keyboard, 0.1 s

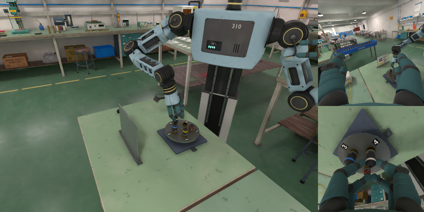R 105 491 727, 35 93 -9, 27 0 96, 18, tips 18 -18 131, 19 17 131, -19 7 127, -19 -5 127. L 451 120 514, -100 7 -2, -1 16 99, 112, tips 19 66 131, 19 -66 131, -19 -66 131, -19 66 131. Base. Camera 596, 1 51 86, 100 -2 0

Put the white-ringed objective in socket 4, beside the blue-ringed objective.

R> f2 x14
